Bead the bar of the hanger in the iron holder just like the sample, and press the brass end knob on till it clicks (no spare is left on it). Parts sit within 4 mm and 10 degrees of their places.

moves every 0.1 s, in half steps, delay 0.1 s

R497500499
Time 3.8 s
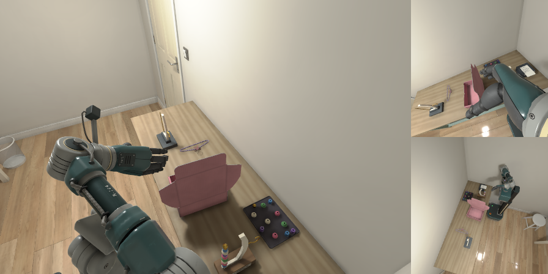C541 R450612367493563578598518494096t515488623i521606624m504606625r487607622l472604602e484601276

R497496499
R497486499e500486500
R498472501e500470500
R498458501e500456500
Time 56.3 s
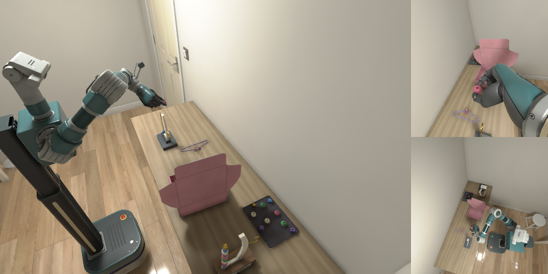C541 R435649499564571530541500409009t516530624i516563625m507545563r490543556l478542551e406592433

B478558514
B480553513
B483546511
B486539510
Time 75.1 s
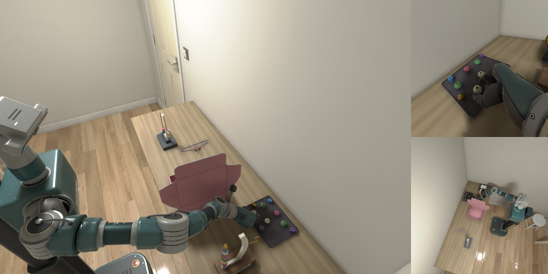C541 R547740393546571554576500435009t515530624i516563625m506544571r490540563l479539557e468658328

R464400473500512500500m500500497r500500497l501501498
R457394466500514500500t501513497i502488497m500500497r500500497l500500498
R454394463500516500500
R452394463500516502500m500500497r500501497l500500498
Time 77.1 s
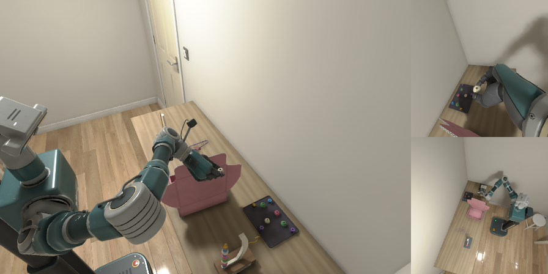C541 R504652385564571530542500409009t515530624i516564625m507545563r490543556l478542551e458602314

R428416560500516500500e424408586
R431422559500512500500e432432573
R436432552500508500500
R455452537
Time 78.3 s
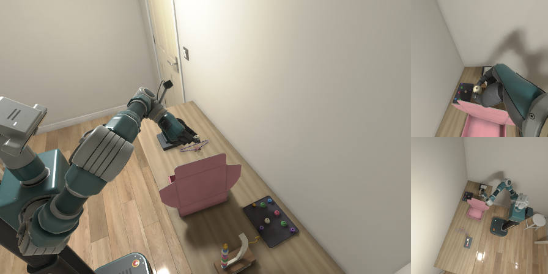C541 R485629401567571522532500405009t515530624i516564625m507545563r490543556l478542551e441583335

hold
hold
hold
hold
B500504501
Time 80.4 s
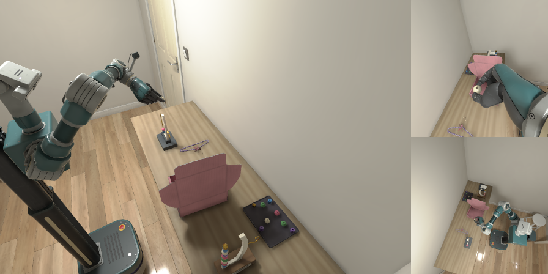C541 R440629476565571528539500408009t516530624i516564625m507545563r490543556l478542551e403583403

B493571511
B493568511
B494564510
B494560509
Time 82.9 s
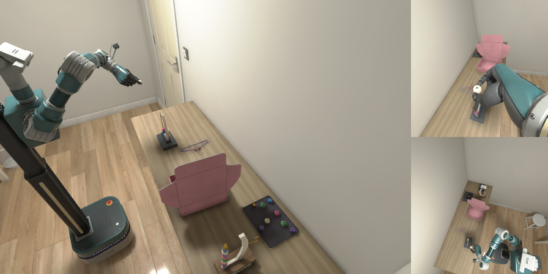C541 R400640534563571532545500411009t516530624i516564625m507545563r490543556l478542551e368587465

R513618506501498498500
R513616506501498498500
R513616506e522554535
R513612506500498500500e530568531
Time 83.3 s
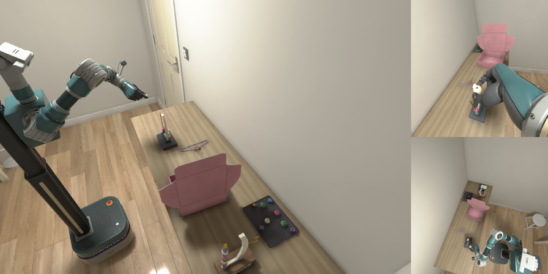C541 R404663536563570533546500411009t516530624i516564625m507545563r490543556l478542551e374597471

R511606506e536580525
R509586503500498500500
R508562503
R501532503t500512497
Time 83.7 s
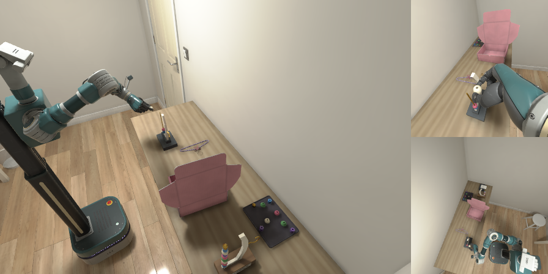C541 R407684537562571533547500412009t516530624i516564625m507545563r490543556l478542551e380611476

hold
hold
hold
hold
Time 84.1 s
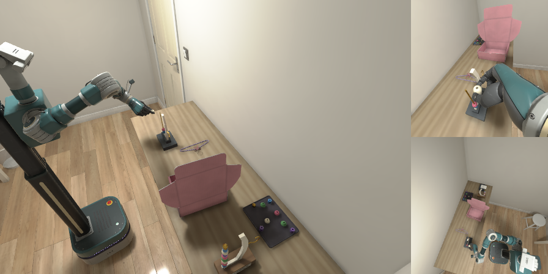C541 R407689537562570534547500412009t515530624i516563625m507545563r490543556l478542551e381614477

hold
R498498499
R499498497
hold
R498500499
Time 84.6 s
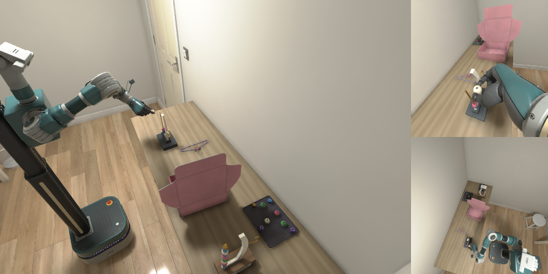C541 R408688537562571534547500412009t515530624i516563625m507545563r490543556l478542551e381613477

hold
hold
R509500509e509520499
R522500518e513532498
R530500523e510528501
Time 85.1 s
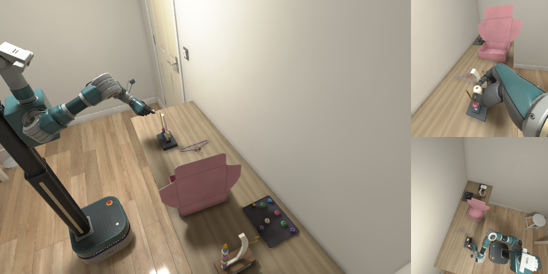C541 R409689538562571534547500412009t515530624i516563625m507545563r490543556l478542551e381614477

R528498522e504518508
R521498520
R516502514
R512506508
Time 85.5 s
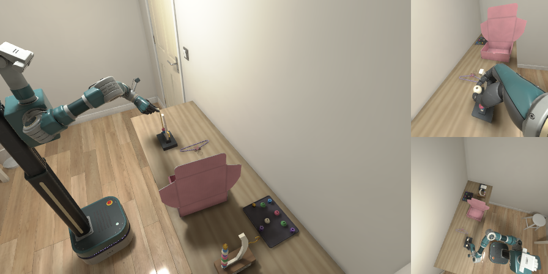C541 R415689542562571534547500412009t515530624i516563625m507545563r490543556l478542551e383619478

R508508503
R503508499
R503506499
R503506499
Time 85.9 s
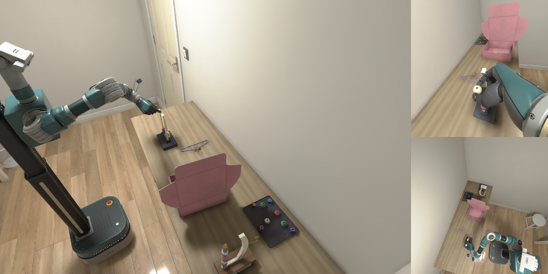C541 R417691542562571534547500412009t515530624i516563625m507545563r490543556l478542551e383620478

R502506501e507518498
R498508499498500499500e510526495
R496508499e510526495
hold
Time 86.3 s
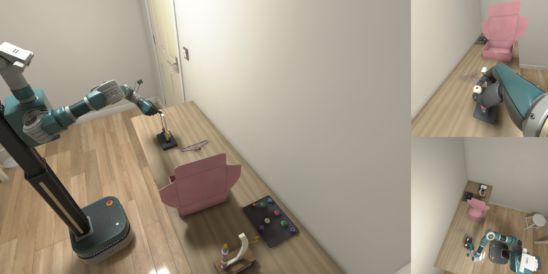C541 R418692542562571533547500412009t515530624i516563625m507545563r490543556l478542551e384623477

hold
hold
R497522501t502512497
R497548501
R496578501
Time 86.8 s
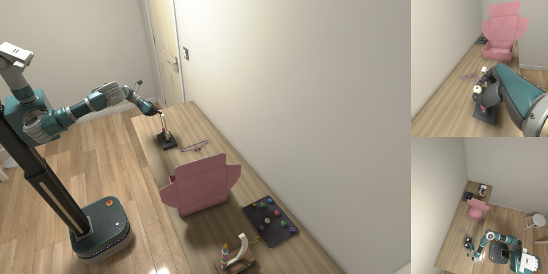C541 R418693542562571533547500412009t515530624i516563625m507545563r490543556l478542551e385625477

R496590501e508574509
R496596501e505584510
R496592499e502576507
R496574501
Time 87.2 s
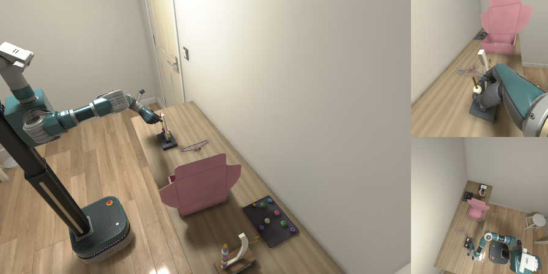C541 R418713542562571533547500412009t516530624i516563625m507545563r490543556l478542551e385642481

R496556501
R496532501e501546496
hold
hold
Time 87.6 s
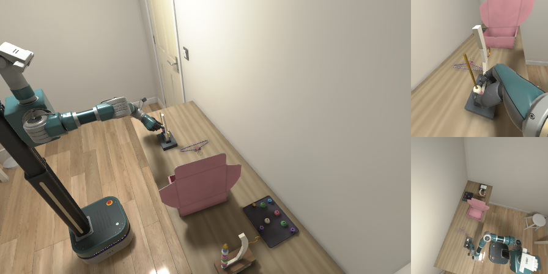C541 R417723543562571533547500412009t516530624i516563625m507545563r490543556l478542551e385648482

R498496499
hold
Rt501506498i501494498
R498500499t500501500i500499500
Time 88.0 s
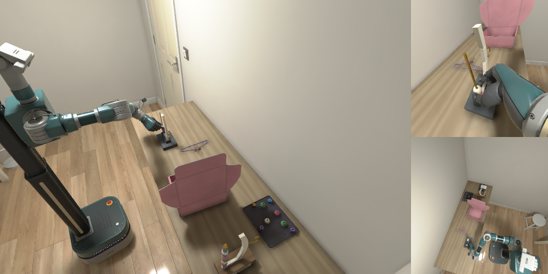C541 R417723542562571533547500412009t516530624i516563625m507545563r490543556l478542551e386649481

Rt500499500i500501500
Rt500499500i500502500
R497500501t500498500i500502500
Rt500498500i500503500
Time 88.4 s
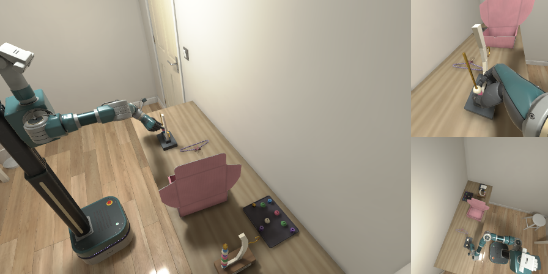C541 R417723542562571533547500412013t516527624i516565625m507545563r490543556l478542551e386650481

Rt500494500i500506500m500499504r500498503l501498502
Rm500499506r500499503l500499502
R491496497m500500506r500498507l501498506
R471492486t499499500m500500506r500500504l500500504
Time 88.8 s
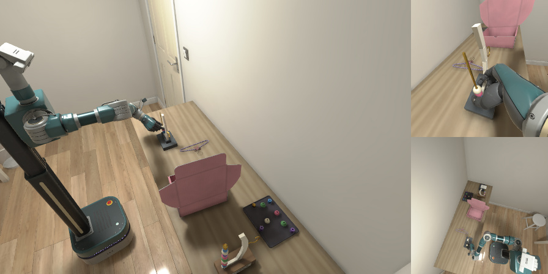C541 R417723542562571533547500412020t516522624i516571625m507544567r490542559l478541553e385650481

R455484477m500500505r500499503l500499502
R456476475i499500500m500499504r500500502l500500502
R465466478
R475452479r500500502
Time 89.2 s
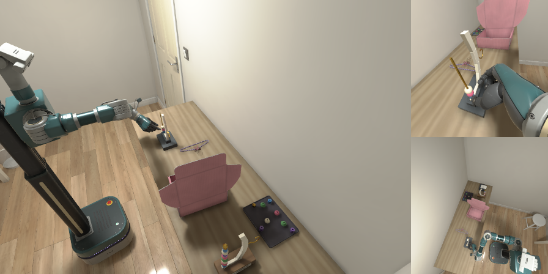C541 R410720538562571534548500412021t515522624i515572625m507544573r490541563l478540557e387647479

R484432478m500500501r500500502l500500502
R493414477
R499400477r500499501e507428466
R505392478r500499501l501499501e500410468
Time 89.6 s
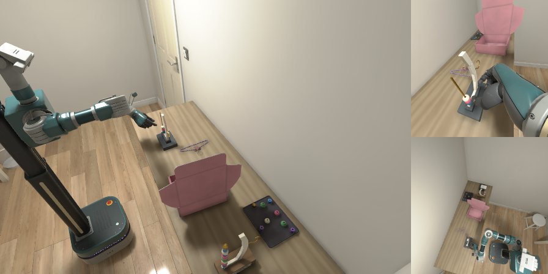C541 R408706533562571534548500412021t515522624i515572625m507543574r490541565l478540559e389639473

R510388482e494406468
R515388486e488404466
R519388487e484414465
R524386491e483424463
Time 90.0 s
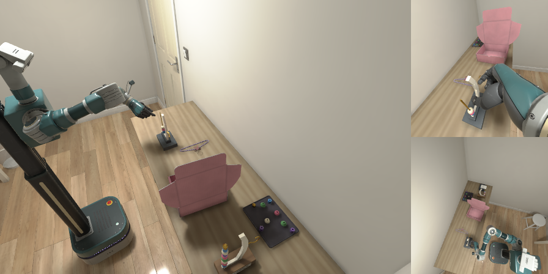C541 R410684530562571534548500412021t515522624i515572625m507543574r490540566l479539560e388621467

R525388494
R528390497
R530390499
R532390500
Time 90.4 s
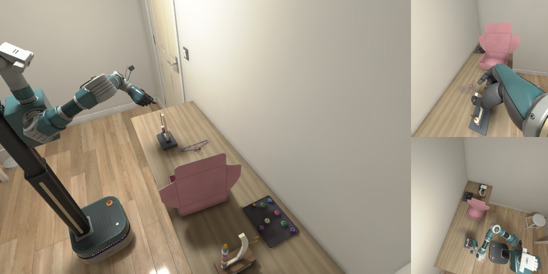C541 R416662528562571534548500412021t515522624i515572625m507543574r490540566l479539560e385607459

R531392502500500500500e479456480
R527402501e470448488
R521420501e472456495
R510454501
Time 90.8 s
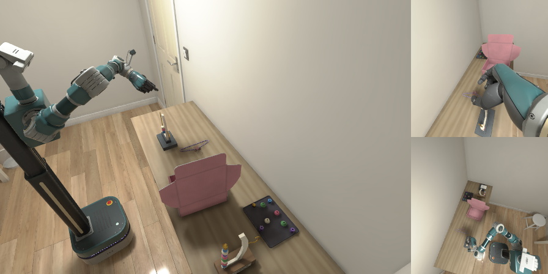C541 R423641528562571533548500412021t515522624i515572625m507543574r490540566l479539560e380598455

hold
hold
hold
hold
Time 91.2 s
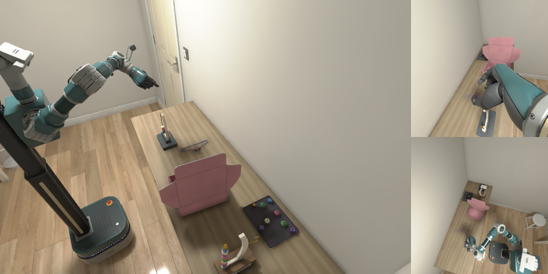C541 R424638529562571533548500412021t515522624i515572625m507543574r490540566l479539560e378595454

hold
hold
R496500501
hold
hold
R496498501
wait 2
B501498500
B502494499
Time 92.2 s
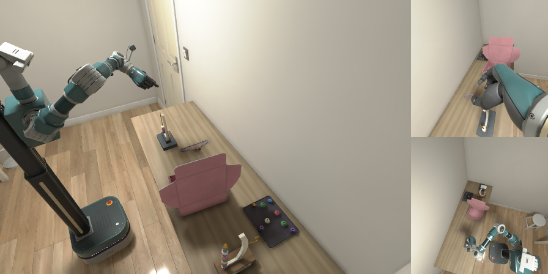C541 R424638529562571533548500412021t515522624i515572625m507543574r490540566l479539560e378595454

B504487498
B505481497
B507475496
B509469495
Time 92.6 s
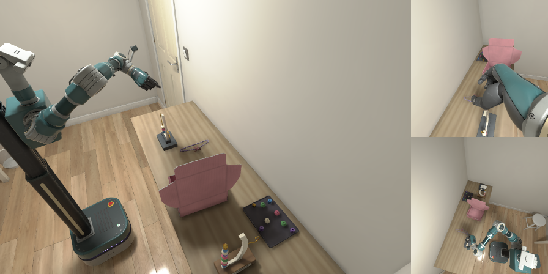C541 R429638523562571533547500412021t515522624i515572625m507543574r490540566l479539560e384595449

B511464494
B512459493
B513455492
B515451492
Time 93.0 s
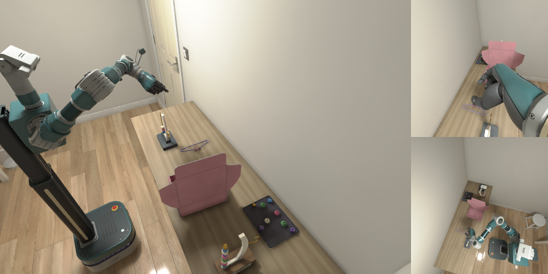C541 R443638510563571532545500411021t515522624i515572625m507543574r490540566l479539560e396595436

B516447491
B517444491
B517441490
B518439490
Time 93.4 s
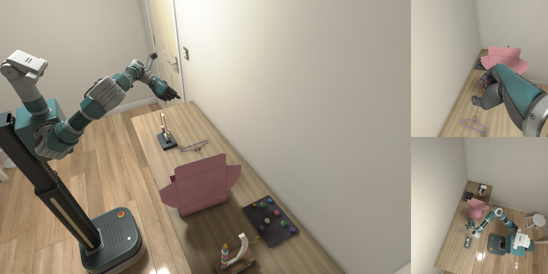C541 R459638493564571530543500410021t515522624i515572625m507543574r490540566l479539560e408595424

B518438490
B518437490
B518437490
B518438490
